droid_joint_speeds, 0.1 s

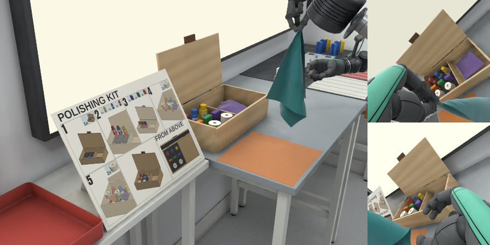R joints -7 55 8 115 123 -36 14, 470 -207 977, 5 98 -19, 100 -5 1, 35, tips 15 22 124, 24 73 125, 6 72 125, -10 41 66, -21 39 59. L joints 127 15 -85 92 79 -103 72, 483 -14 1175, 0 19 -98, -100 -5 -1, 0, tips 13 -40 125, 24 -48 125, 6 -50 125, -10 -43 56, -22 -42 51. Torso joints 234. Base. Camera 36 1218 1439, 53 -74 -42, -81 -58 0

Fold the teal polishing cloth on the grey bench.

[-0.23, -0.04, 0.04, 0.24, -0.19, 0.44, 0.13, 0.63, 0.000, 0.000, 0.000, 0.000, 0.000, 0.000, 0.000, 0.000, 0.000, 0.000, 0.000, 0.000, 0.000, 0.000, 0.000, -0.03, -0.05, 0.01, -0.16, 0.03, -0.08, 0.34, 1.00, 0.000, 0.000, 0.000, 0.000, 0.000, 0.000, 0.000, 0.000, 0.000, 0.000, 0.000, 0.000, 0.000, 0.000, 0.000, -0.002, 0.000, 0.000, 0.00]
